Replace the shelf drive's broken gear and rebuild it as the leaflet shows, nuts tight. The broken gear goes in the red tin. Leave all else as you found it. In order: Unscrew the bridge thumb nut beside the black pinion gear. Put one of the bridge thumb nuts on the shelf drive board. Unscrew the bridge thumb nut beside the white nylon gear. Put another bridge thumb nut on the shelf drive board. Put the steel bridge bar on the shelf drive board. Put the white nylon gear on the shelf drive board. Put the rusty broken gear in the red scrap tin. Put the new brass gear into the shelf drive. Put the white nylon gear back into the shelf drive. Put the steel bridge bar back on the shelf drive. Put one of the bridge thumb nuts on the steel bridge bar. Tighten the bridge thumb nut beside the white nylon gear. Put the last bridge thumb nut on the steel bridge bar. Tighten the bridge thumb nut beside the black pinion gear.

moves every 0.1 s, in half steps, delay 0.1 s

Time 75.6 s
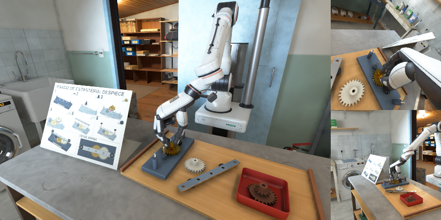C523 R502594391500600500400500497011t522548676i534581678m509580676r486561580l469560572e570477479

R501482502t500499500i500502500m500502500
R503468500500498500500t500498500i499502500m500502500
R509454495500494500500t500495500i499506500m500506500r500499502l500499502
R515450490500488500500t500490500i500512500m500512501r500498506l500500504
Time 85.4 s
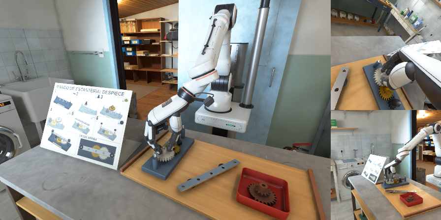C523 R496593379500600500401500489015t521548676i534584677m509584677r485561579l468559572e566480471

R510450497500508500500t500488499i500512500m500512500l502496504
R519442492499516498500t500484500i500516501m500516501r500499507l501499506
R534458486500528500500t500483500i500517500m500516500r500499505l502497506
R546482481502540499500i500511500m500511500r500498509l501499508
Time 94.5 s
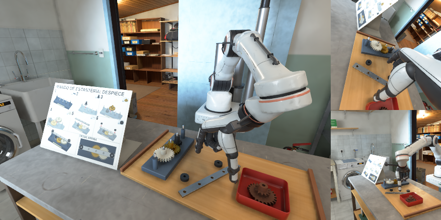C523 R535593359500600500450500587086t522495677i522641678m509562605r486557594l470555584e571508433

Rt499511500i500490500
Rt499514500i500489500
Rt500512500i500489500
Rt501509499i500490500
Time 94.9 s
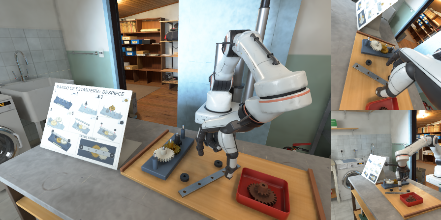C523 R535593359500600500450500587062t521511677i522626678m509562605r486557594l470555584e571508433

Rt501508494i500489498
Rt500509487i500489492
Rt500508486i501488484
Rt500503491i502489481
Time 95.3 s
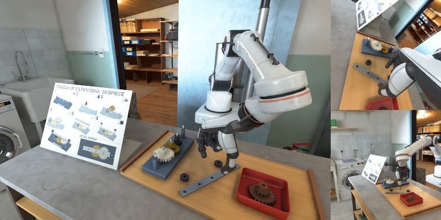C523 R535593359500600500450500587040t522525670i522611675m509562605r486557594l470555584e571508433

Rt501505490i502490487
Rt502510493i501497495
Rt501505495i500497499
Ri500497500
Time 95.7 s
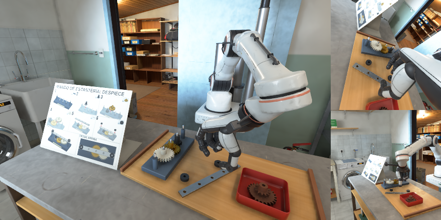C523 R535593359500600500450500587028t523531658i524598657m509562605r486557594l470555584e571508433

hold
Rt500501500
hold
Rt500504499i500497499m500500499r500500499l500500499
Rt500502500i500499500m500500501r500500499l500500501
Rt500503499i500498499m499500500l500501500
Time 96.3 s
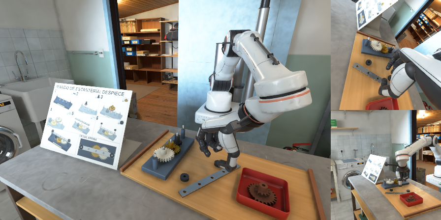C523 R535593359500600500450500587020t524537654i524594656m509562605r486557593l470555584e571508433

R498502504498500497500t500501500i500501500m500500501r500500501l500500501
R498512504492498496500
R498524504491500495500
R501534504495500497500l501500500
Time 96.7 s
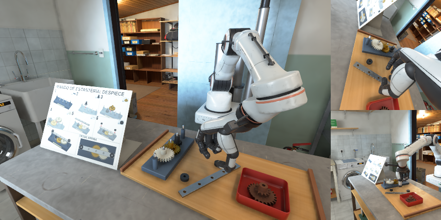C523 R535594359501600498450503586018t524539654i524594656m509561606r486557594l469555585e571506434

R500540503
R500542503
R498540504
R500534503
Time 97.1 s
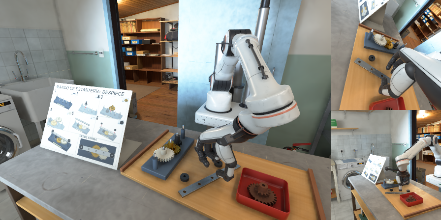C523 R535604359503600496450505586018t524539654i524595656m509562606r486557594l470555585e570507434

R500526503
R500518503
R500510503
hold
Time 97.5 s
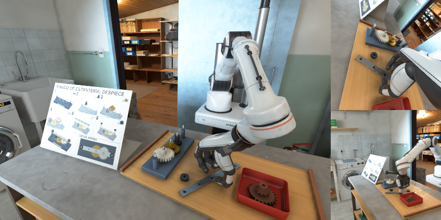C523 R536610359503600496450505586018t524539654i524595656m509562606r486557594l470555585e570509432

hold
R498498501
hold
R498500504
R498504504
R498506501
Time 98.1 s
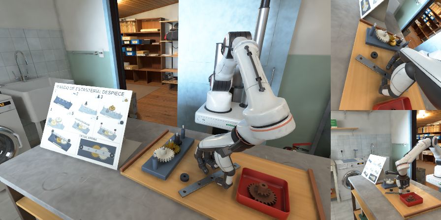C523 R536611359503600496450505586018t524539654i524595656m509562606r486557594l470555585e570509432

R498506501
R500504503
hold
hold
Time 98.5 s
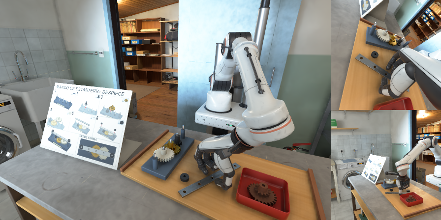C523 R535612359503600496450505586018t524539654i524594656m509562606r486557594l470555585e570510432

Ri499501501
Ri499501502
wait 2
Rt500505500i500497501
Rt501505500i501496501
hold
Rt500502500i500496500
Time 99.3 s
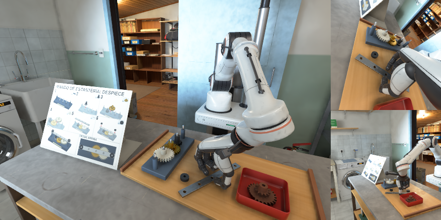C523 R535612359503600496450505586012t524543654i525591656m509562606r486557594l470555585e570510432

Ri500496500
Rt500502500i500496501
Rt500503500i500496501
Rt500503500i500500501
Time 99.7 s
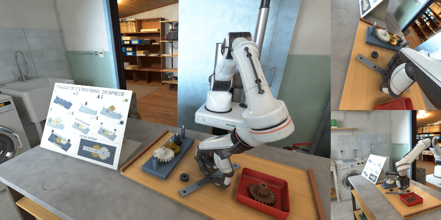C523 R535612359503600496450505586008t524545655i525587656m509561606r486557594l470555585e570510432

Rt500504500i500502500
Rt500501499i500498499r500500499l500500499
Rt500502499i500496499m500500497r500500497l500500498
R500502503m500500496r500501496l500501497
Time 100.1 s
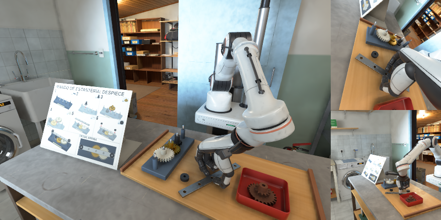C523 R535612359503600495450505586006t524547654i525587656m509562606r486557594l470555585e570510432

Rm500500496l500501497
Rt501503498i501496499m500500497r500501497l501501497
Rt501504498i501495499m500500497
Rm500500497r500500498l501500498
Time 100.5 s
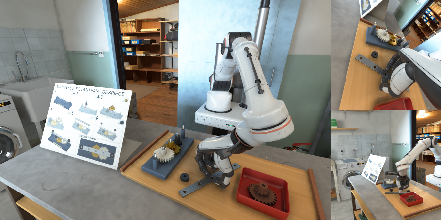C523 R535612359503600495450505586006t525546654i525586656m509562601r486558589l470557581e570510432

Rt500505498i500494498r500500498l500500498
hold
Rt501507498i501493498m500501498r499501498l500500498
hold
R501498502t501508497i502492497m500501498r500501498l500501498
hold
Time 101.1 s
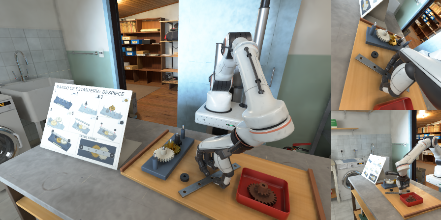C523 R535612359503600495450505586007t524546655i525586656m509563597r486558586l469557578e570510432

R500498503t501510496i502490496m500500498r500501498
R500496503
Rt500511495i501489495m500500498r500501498l501500499
Rt500512495i501488495m500500498
R500496503t501513494r500501498l500501498
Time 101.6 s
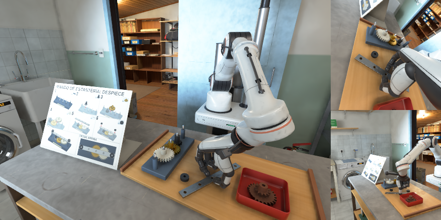C523 R536612359503600496450505586007t524546655i525585656m509563594r486560583l469558576e570510432

R500494503t502514494i503487494m500500498
R498494501
R498492501t502515493i503486493m500501498r499500498l501500499
R500492503
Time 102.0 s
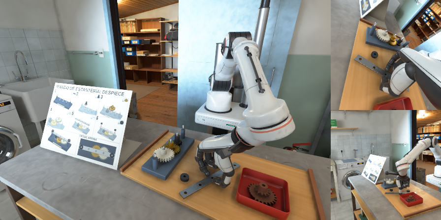C523 R536611359503600496450505586006t525546655i526585657m509563592r486560582l469559574e570509432

R500490503t502516492i502485492m500501498r500501498
R500490503l500501499
R500488503
R500484503
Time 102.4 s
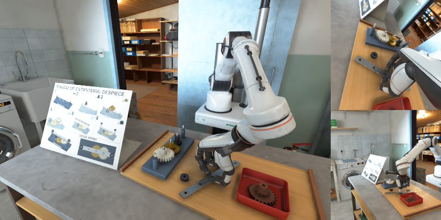C523 R536610359503600496450505586007t525546655i526585657m509564589r486561580l469559573e570509432

R500480503
R500478503
R498478501
R497478502
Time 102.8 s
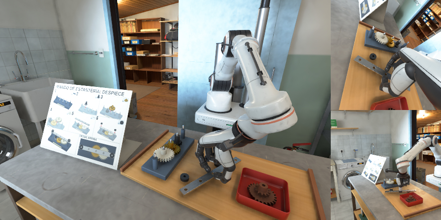C523 R536606359503600495450505586007t525546655i526585657m509564589r486561580l469560573e570508433

R498480504
R500482503
R500486503
hold
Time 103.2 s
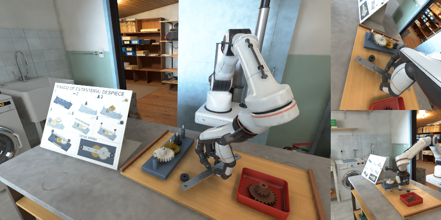C523 R535603359503600495450505586007t525546655i526585657m509564589r486561580l469560573e570507434

hold
hold
R493496511500502500500
R486496521500504500500
R478496530500506500500
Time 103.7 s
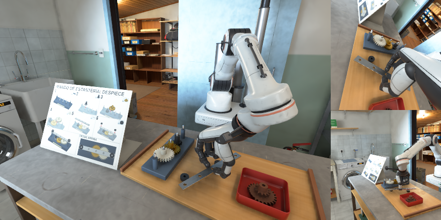C523 R534602360503600496451505587007t525546655i526585657m509564589r486561580l469560573e570506434

R474498535500506500500
R475502533500506500500
R480506526
R491512515500502500500
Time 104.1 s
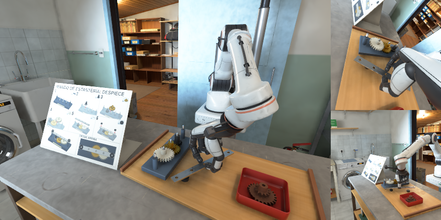C523 R529603366503600495454506589007t525546655i526585657m509564589r486561580l469560573e568503438

R498518507
R500518503
R500512503
R500504503
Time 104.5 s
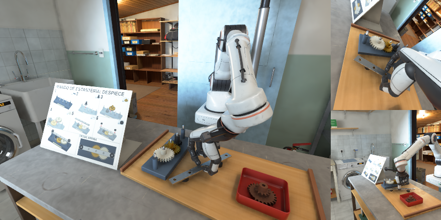C523 R529607367503600495455505589007t525546655i526585657m509564589r486561580l469560573e567503438

hold
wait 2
Rt501508496i501492496
Rt499500500i500499500
Rt500499500i500501500
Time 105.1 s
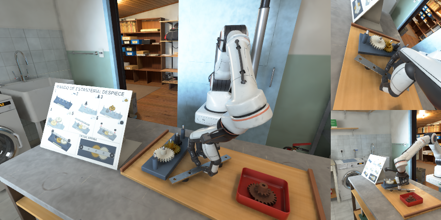C523 R529608368502600495455505589007t525546655i526585657m509564589r486561580l469560573e567503437

Rt500498500i500502500
Rt500497500i500503500
Rt500495500i499506500m500499504r500499502l500499502
Rt499491500i498510500m500498509r500498506l501497507
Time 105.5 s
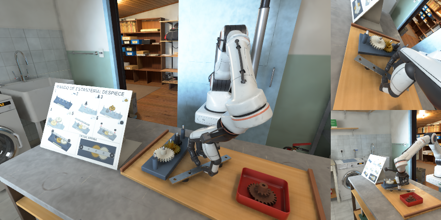C523 R529608368502600495455505589010t524544655i526587657m509564589r486561580l469560573e567503438

Rt499491500i498510499m500497511r500498504l500498505
Rm499499510r500498508l501497505
Rt500498499r500498507l501498504
Rm500501504r500499507l502498504
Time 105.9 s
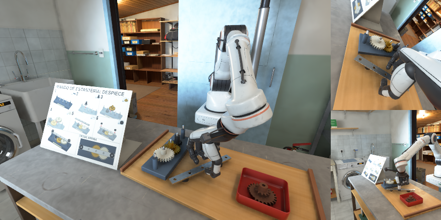C523 R529608368503600495455505589023t523535655i524598656m509561601r486558586l469557579e567503438

Rl501500502
Rr500500502l500500502
R500496503
Rl500501502
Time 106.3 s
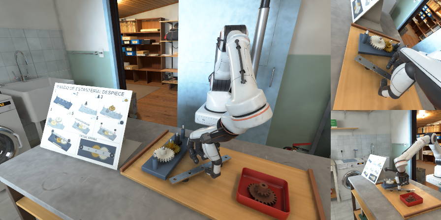C523 R529608368503600495455505589025t524534654i524599656m509562605r486557593l470555583e567503438

R498494501
R498490501
R501482502503500500500
R501470502504500502500
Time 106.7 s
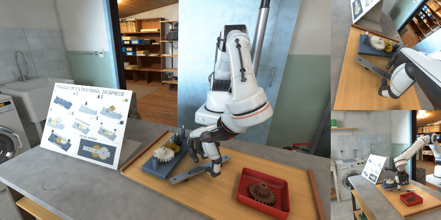C523 R529606368503600496455505589025t524535654i524599656m509562605r486557594l470556585e567503438

R501460502504500502500
R500452500504500502500
R498452501504500502500
R498460501
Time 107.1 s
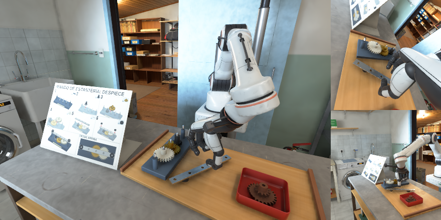C523 R529597367501600499455502589025t524535654i524599656m509562605r486557594l470556585e568502438

R500474503501500502500
R501484502
hold
hold
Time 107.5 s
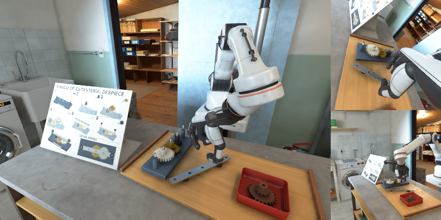C523 R529592367500600499455501589025t524535654i524599656m509562605r486557594l470556585e568502439

hold
Rt500499502i499502503m500500501
Rt500492511i500512513m499501516
Rt500474521i502530521m498520549
Rt502462519i504541516m498551565
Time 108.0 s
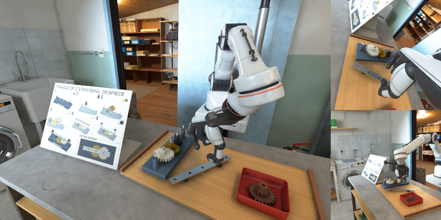C523 R529592367500600500455500589029t524532658i523603662m509562610r486557594l470556585e568502439

Rt499463509i509529507m501581550
Rt498478500i504516499m502564521
Rt497489498i506506499m502536503
Rm501511499
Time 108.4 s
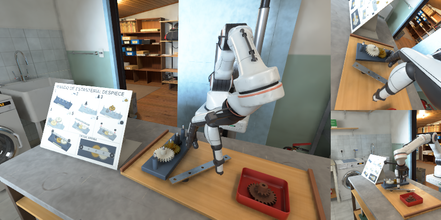C523 R529592367500600500455500589132t523489677i531645678m508638679r486557594l470556585e568502439

hold
Rt500507502i500495501m500497500
Rt500513501i500489501m500491500
R500500503t500515501i500486501m500488500
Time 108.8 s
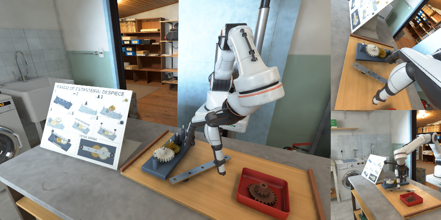C523 R529592367500600500455500589136t521486676i534647677m509648678r486557594l470556585e568502439

Rt500510500i500489500m500489500
R500502503t500509500i500489500m500488500
R500502503t500511500i500489500m500488500
R500502503500498500500t500511500i500489500m500488500
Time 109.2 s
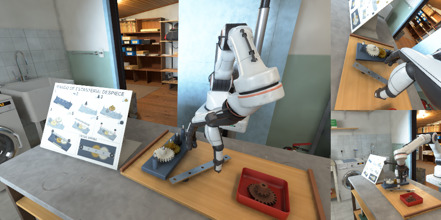C523 R529593367500600500455501589108t522502677i534630678m509633678r486557594l470556585e568502439

R498504504t500510500i500489500m500488500
R498504501t500509500i500489500m500488500
R498504501500498500500t500509500i500489500m500488500
R500504503t500509500i500488500m500488500
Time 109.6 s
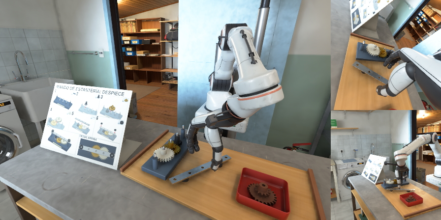C523 R529594367500600500454500589079t522516677i534615678m509617678r486557594l470556585e568502438

R500506503t500509500i500488500m500488500
R500506503t500509500i500494500m500495500
R500506503500498500500t500509500i500496500m500495500
R500504503t500503499i500496499m500497499l500500499
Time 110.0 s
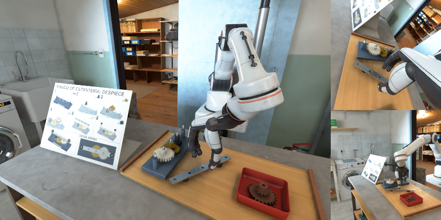C523 R529596367500600500453500588053t522527677i534601678m509603678r486557594l470556585e568502438

R498504501500498500500t501511498i499492499m500491498r500501497l501500497
R500506503t500501500i500499500m500499500r499500500l501500500
R500506503t500510498i500497499m500496499r500500498l501500499
R500504503t499497501i501504501m500503501r500500502l500500502
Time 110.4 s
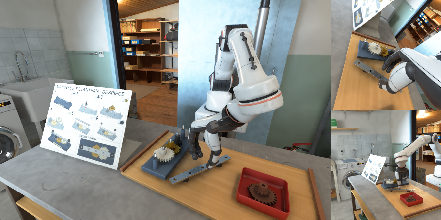C523 R529597367500600500452500588038t522536676i533595678m509596677r486557592l470556583e568503438

R500504503500498500500
R500504503
Ri500501500
R498500504
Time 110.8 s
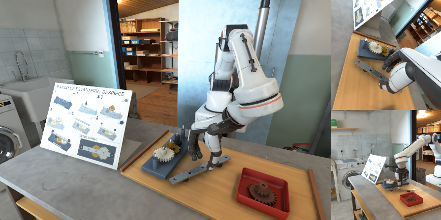C523 R529598367500600500451500587043t521535677i534599678m509599678r486557594l470556585e568503438

R498500504
hold
hold
R500512503
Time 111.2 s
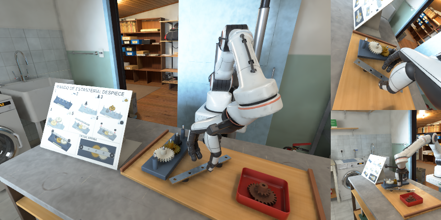C523 R529599367500600500451500587044t521534677i534599678m509599678r486557594l470556585e568503438

R500526503
R498530501
R498520501
R500510503
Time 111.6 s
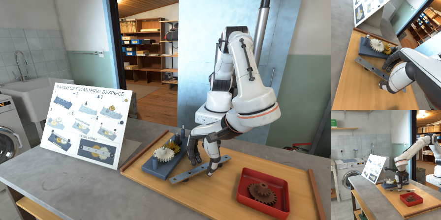C523 R529604367500600501451499587044t521534677i534599678m509599678r486557594l470556585e568504436

hold
hold
hold
Rt500507500i500493500m500495500
Rt500512500i500488500m500489500
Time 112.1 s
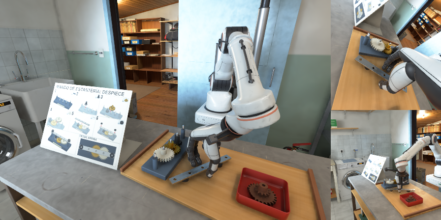C523 R529605367500600500451500587044t521534677i534599678m509599678r486557594l470556585e568505436

Rt500513500i500487500m500488500
Rt500511500i500493500m500488500
Rt500499500i500498500m500495500
Rt501505498i499495499m500498499
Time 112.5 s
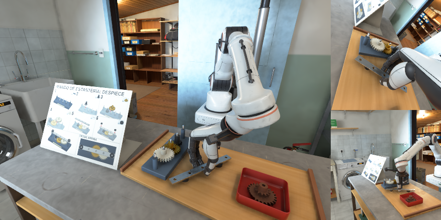C523 R529605367500600500451500587021t521545678i534587679m509587679r486557594l470556585e568505436

Rt502517494i498489496m499494496r500500497l500500497
Rt503529490i497485495m499489494r500500496l501500496
Rt503531489i497484494m499487494r500500496l501501496
R500496503r500500496l501501496
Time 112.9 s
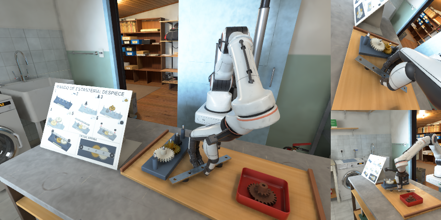C523 R529605367500600500451500587018t521546676i534586678m508586677r486557591l470556582e568505436

Rr500500496
Rr500500496l501501497
Rr500501496l500501497
hold
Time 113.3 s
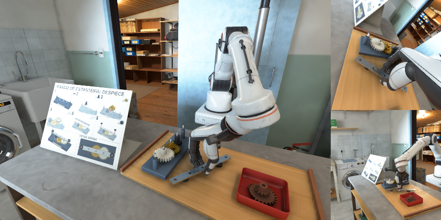C523 R529605367500600500451500587018t521546676i534586678m508586677r486557586l470557578e568505436

Rr499501496l500501497
hold
Rr499501497l500501497
hold
